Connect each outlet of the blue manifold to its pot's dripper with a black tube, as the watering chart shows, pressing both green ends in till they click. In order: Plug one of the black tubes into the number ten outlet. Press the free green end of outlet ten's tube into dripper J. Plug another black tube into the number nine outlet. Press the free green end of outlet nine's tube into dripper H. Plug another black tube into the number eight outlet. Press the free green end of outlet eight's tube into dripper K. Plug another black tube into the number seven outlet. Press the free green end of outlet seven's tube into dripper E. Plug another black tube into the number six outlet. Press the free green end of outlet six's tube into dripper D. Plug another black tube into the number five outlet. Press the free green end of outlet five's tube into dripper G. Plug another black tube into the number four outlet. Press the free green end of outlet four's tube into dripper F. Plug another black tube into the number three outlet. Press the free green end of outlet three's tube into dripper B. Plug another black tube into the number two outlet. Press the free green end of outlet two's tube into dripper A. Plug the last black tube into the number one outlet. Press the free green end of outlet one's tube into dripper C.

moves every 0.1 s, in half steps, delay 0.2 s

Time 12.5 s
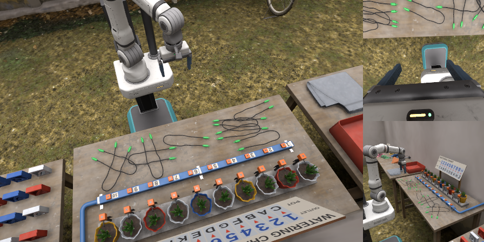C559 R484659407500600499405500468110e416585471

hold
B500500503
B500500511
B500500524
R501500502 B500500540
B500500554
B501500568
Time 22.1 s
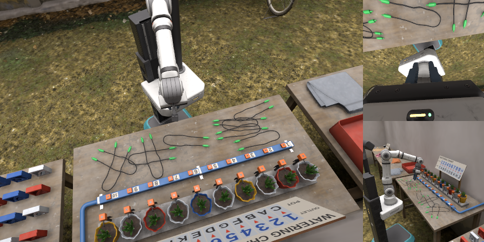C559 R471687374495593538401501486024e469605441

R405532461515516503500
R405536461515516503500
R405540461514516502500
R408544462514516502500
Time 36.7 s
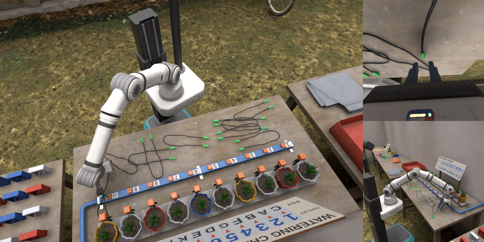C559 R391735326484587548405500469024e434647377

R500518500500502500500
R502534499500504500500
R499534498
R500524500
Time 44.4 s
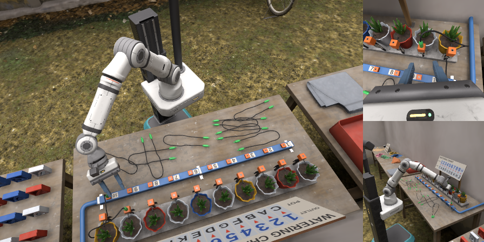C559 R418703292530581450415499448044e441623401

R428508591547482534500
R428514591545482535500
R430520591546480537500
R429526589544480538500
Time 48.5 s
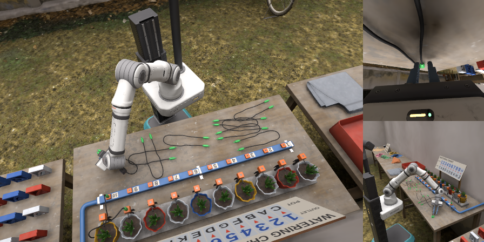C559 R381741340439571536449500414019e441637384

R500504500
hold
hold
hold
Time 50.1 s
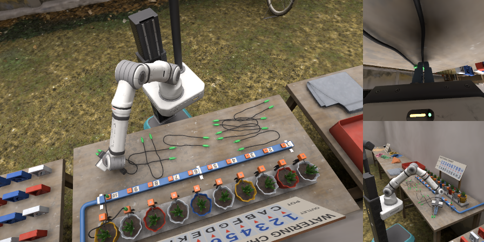C559 R380742338438571534452500412003e441637384

R496504493
R498502496500498500500
R500500500
hold
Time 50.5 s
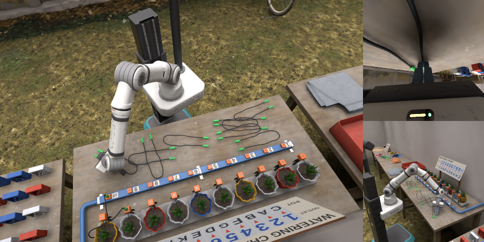C559 R379742337438571533453500412003e440638383

hold
R500500500500500500537
hold
hold
hold
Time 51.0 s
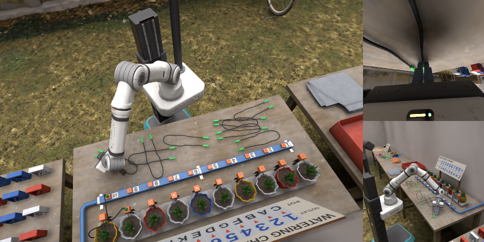C559 R379742337438571533453500412007e440638383

hold
hold
hold
hold
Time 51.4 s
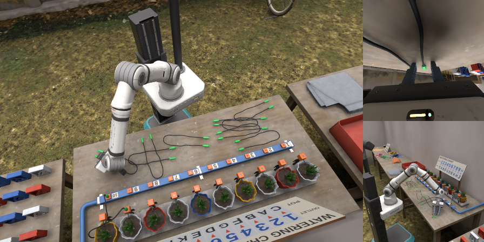C559 R379742337438571533453500412040e440638383

R498496501
R493484504
R482474509
R471474517
R465480520
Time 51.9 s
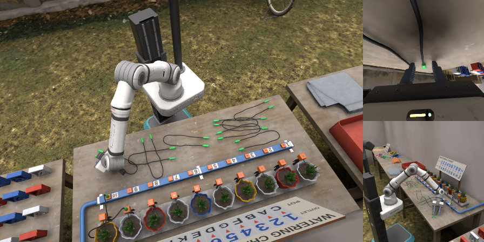C559 R377739338438571533453500412040e440636385

R477490512
hold
hold
hold
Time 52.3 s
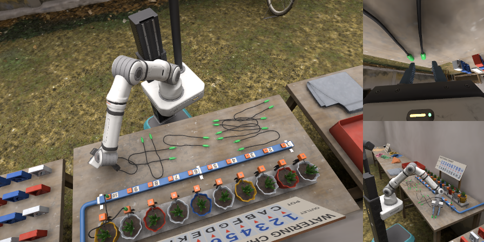C559 R372737341438571533453500412040e438635387

R500510500500498500479
R499520498
R499524498500498500500
R500522500
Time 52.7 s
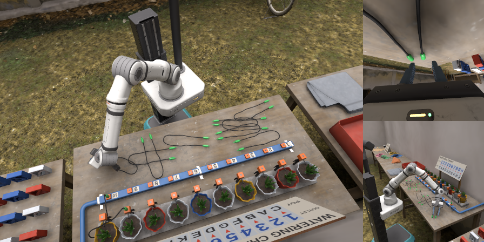C559 R372738341437571532454500411038e438636386

R500516500
R500508500
hold
hold
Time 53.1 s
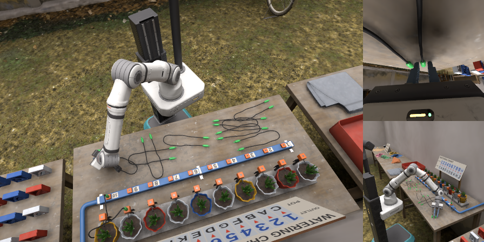C559 R372743340437571532455500411019e437638385

R500500500
hold
R500500500500500500481
hold
hold
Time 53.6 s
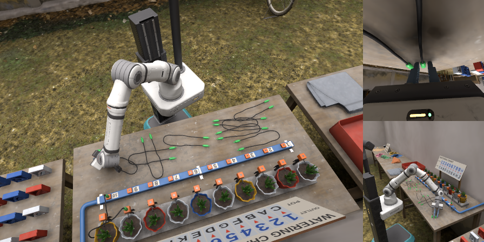C559 R372743341437571532455500411017e437638385

hold
R500494500
R500470500
R502442499498502496500
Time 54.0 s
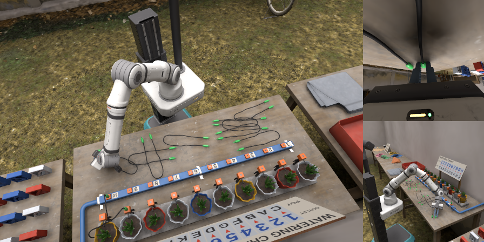C559 R372742341437571532455500411011e437637385

R513412500493508486500
R524392499485516476500
R536382499480520470500
R544384498478522466500
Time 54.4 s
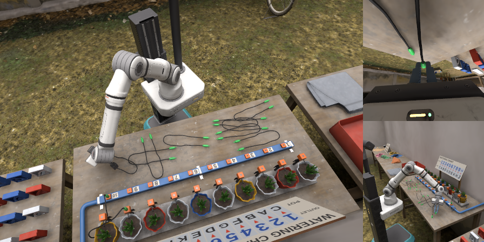C559 R376721340449580531448499415011e440628394

R550386497476522463500
R553386497474522464500
R556386496471524466500
R558386495468524465500
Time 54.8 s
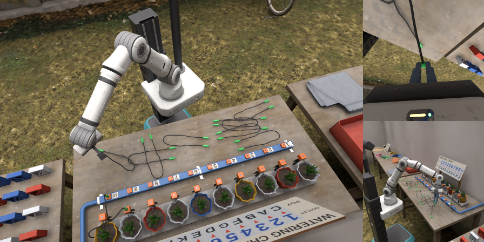C559 R385699340473594522436500423011e443619407

R556386496466524466500
R557384497466524468500
R559384496464524469500
R559384496463524472500
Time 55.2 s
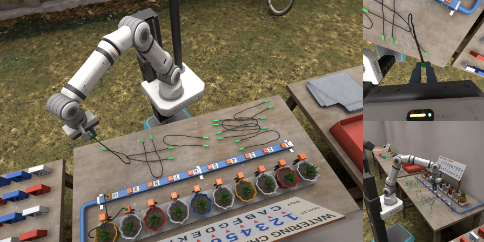C559 R399671339502600497422499437011e447613419

R557382497461524473500
R553378497459524474500
R537376501458526476500
R516378505457526477500
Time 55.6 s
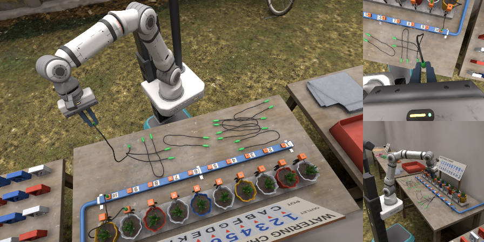C559 R411645339517592466412499453011e454608432

R473392514456524480500
R428414522458522484500
R395452523467518488500
R380488524478512493500
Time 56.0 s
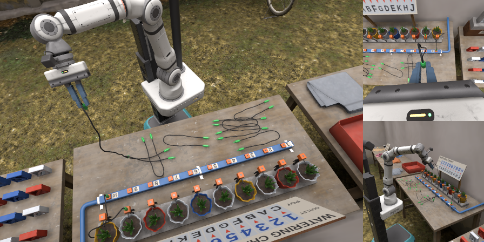C559 R402623343521574436405500469011e456606441

R379520522
R386544523
R404570518
R427594515
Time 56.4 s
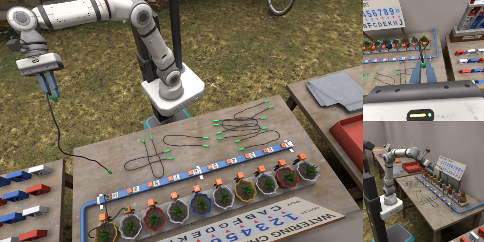C559 R377629348520569431404500472011e444609437

R457612509
R481622503500502500500
R503624496
R514622488
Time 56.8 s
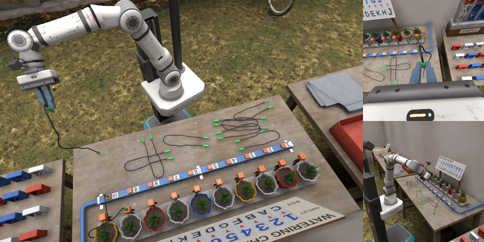C559 R368654349520569430404500473011e438611436

R531618477
R544612468
R556602460
R565592451
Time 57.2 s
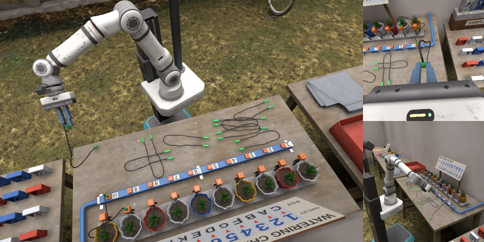C559 R374677344520569431404500473011e439611434

R574582443
R580572438
R583564434
R583558430
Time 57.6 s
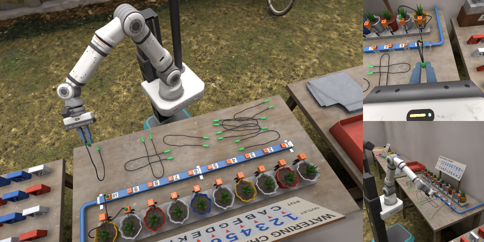C559 R393697330520569431404500473011e441611428

R583550425
R583542421
R581526413
R578516408
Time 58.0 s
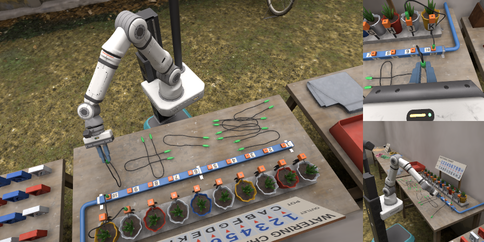C559 R411708314520570431404500473011e443614419

R566534414
R551560429
R528570458
R509564486
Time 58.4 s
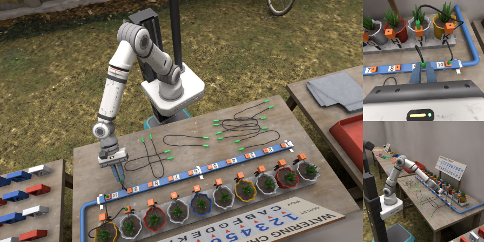C559 R425718297520570431404500473011e445619406

R497536499
R497512499
hold
hold
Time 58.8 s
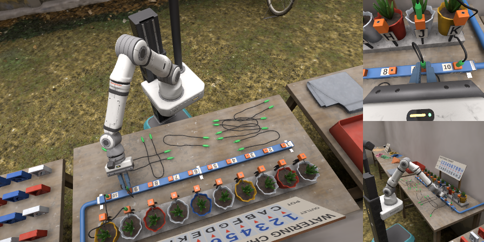C559 R425725296520569431404500473011e443622401

hold
hold
hold
hold
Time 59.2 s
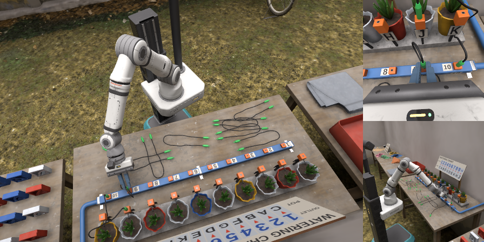C559 R425725296520569431404500473011e443622401

hold
hold
hold
hold
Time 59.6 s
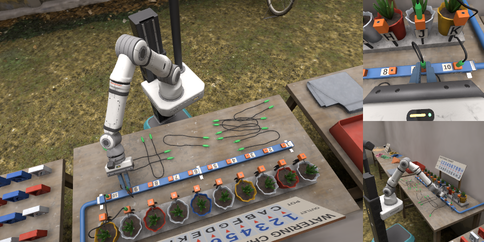C559 R425725296520569431404500473011e443622401

R500508500498500501500
R499516498496500500500
R499518498
R498514501
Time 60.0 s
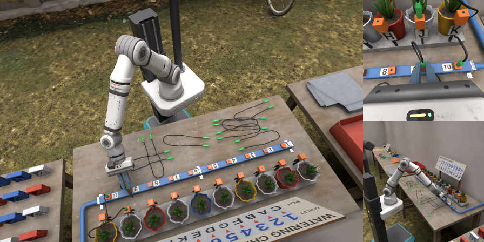C559 R425727296520568429404500473011e443623400

R500514500
R500520500
R500526500505500502500
R500530500
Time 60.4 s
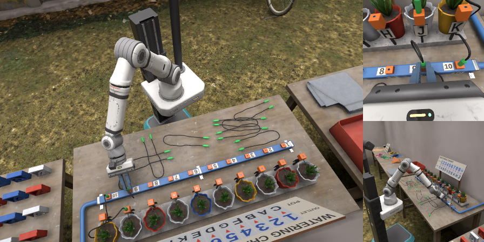C559 R425729296520567429404500473011e442624398

R500528500508500503500
R500520500510500502500
R498520501507500501500
R498518501500500500500
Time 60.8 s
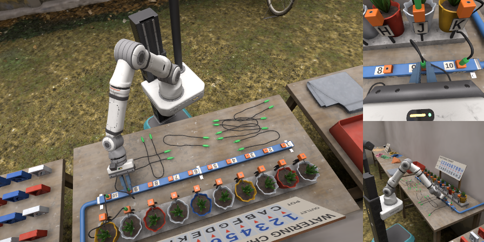C559 R425730296520569430404499472011e442625397

R498510501
R499502503500502500500
hold
R499500503
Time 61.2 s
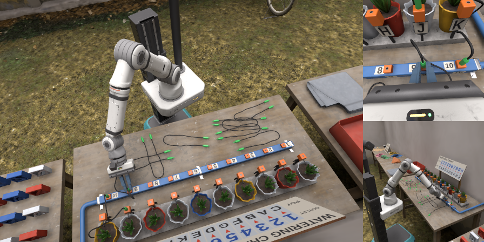C559 R425730296520567429404499473011e442625398

hold
hold
hold
hold
